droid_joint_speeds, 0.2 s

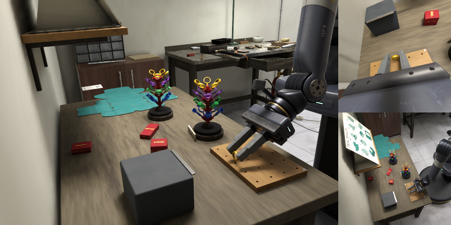R joints -29 57 106 -137 43 -13, 557 157 845, 83 -8 -56, -10 -100 0, 27. Torso joints 521. Base. Camera 918 552 1151, -41 -84 -36, -89 46 -6

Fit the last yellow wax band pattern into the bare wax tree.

[0.00, 0.05, -0.02, -0.02, 0.02, 0.03, 0.75, 0.000, 0.000, 0.000, 0.00]
